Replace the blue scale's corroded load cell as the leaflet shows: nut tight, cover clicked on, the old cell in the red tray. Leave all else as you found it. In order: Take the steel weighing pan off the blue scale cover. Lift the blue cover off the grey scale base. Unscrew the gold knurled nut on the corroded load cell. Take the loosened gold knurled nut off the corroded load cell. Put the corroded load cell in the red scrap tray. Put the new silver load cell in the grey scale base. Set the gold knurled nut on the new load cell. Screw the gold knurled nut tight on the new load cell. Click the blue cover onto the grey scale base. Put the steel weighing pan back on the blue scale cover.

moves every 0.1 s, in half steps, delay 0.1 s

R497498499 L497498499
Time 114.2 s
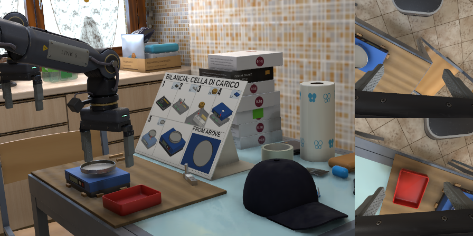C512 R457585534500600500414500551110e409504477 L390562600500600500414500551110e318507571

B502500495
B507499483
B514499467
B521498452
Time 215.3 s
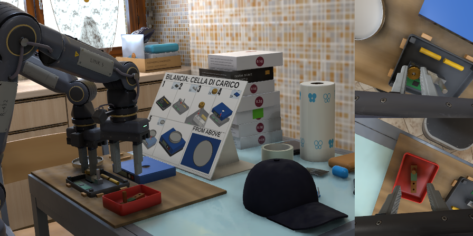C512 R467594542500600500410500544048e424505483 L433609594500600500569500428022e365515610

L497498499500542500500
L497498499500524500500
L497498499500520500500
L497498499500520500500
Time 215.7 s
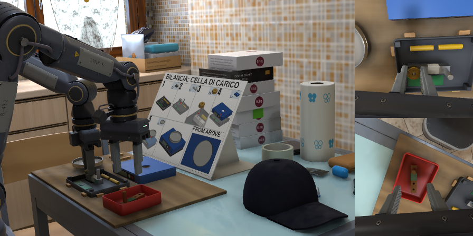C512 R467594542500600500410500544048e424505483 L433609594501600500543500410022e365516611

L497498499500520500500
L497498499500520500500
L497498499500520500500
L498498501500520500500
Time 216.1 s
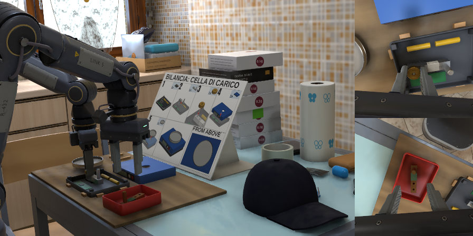C512 R467594542500600500410500544048e424505483 L433609594500600500530500405022e365516612

L498498501500520500500
L498498501502520499500
L498498501502520499500
L498498501500520500500
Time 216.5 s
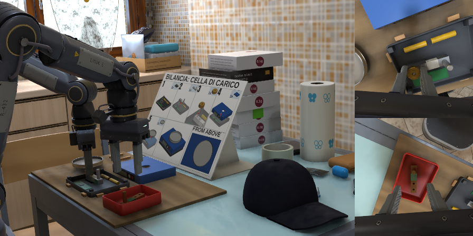C512 R467594542500600500410500544048e424505483 L433609594500600500516500401022e365517613

L498498501500520500500
L498498501502520499500
L497498499500520500500
L497498499500520500500e501500497
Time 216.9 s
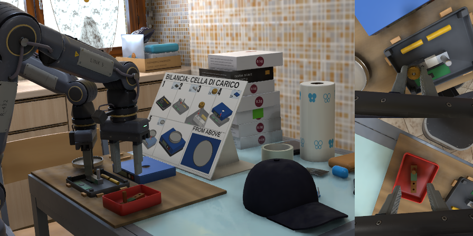C512 R467594542500600500410500544048e424505483 L433609594500600500501500400022e365518614

L498498501502520499500
L497498499500498500500
hold
hold
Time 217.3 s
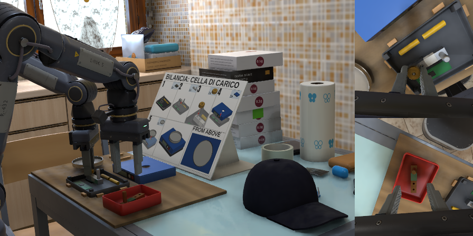C512 R467594542500600500410500544048e424506483 L433609594500600500496500400022e365517614

hold
hold
L497498499500498500516
hold
hold
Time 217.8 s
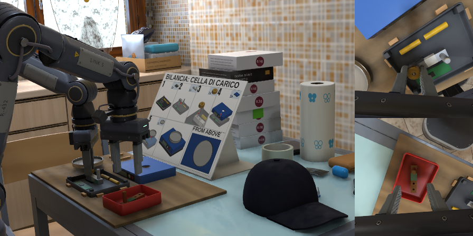C512 R467594542500600500410500544048e424506483 L433609594500600500497500400022e365517614

L497498499500500500500
hold
hold
hold
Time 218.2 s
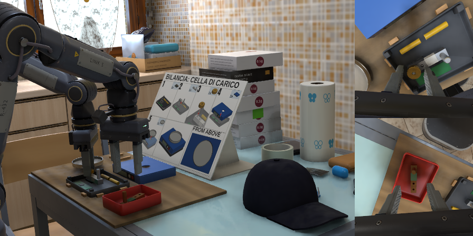C512 R467594542500600500410500544048e424506483 L433609594500600500497500400038e365517614

hold
R501500513504504502500 L500484500
R506500529506508506500 L500468500500496500500
R511502552511514510500 L504454502497484499500
R518502574516520514500 L507450507494466499510
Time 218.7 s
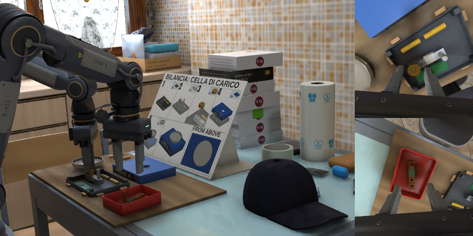C512 R469594550495600506414493550048e427507487 L434602594501600499505499400038e363516613

R521502591519526516500 L513464513492442498500
R523502597521528518500 L516482518490422499500
R523502601521528522500 L520492521487412498500
R525502600521528522500 L521494522487408498500
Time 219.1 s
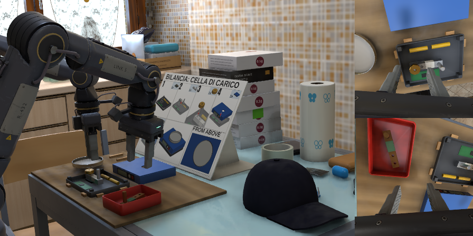C512 R473595568485597520425476562048e437512498 L437599598503600493550492414048e362515612

R525502600519528523500 L521496522487406501500
R523504594517526523500 L521496522485408502500
R519512580514522519500 L523496521484410505500
R513520563512516516500 L522496520481410507500
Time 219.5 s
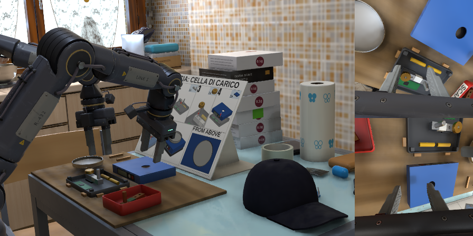C512 R479597589474590535445456571048e446521509 L443598603509598485596487474048e363515611

R508524535508510509500 L522496520481410507500
R503522517505506504500 L521496522479408508500
R499512506 L521496522479408511500
L521496522478408514500
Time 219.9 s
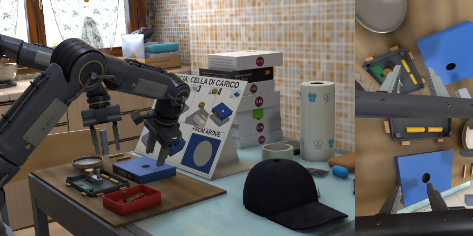C512 R480601593472588539449452572048e449525512 L447597607514597479594494533048e365516611

L523496521476412515500
L523496521475412516500
L521496522473412517500
L520496521474412519500
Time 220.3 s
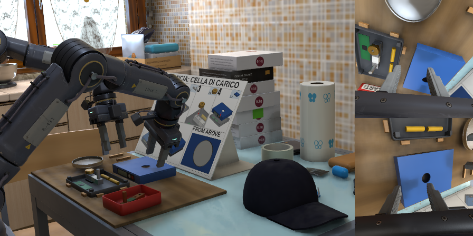C512 R480601593473588539449452572048e449525512 L453597613519594471548517586048e368517611

L520494521473414521500
L522494520470414523500
L523496521468416525500
L521498522470418523500
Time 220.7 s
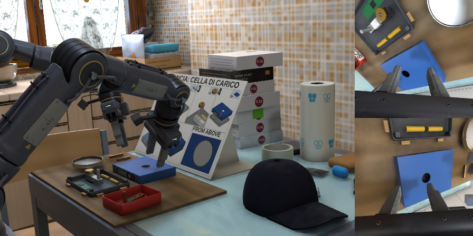C512 R480601593473588539449452572048e449525512 L457596616523591465493538592048e373520611

L519506519473428521500
L514516515477438517500
L508524509486460511500
L503524505493480504500
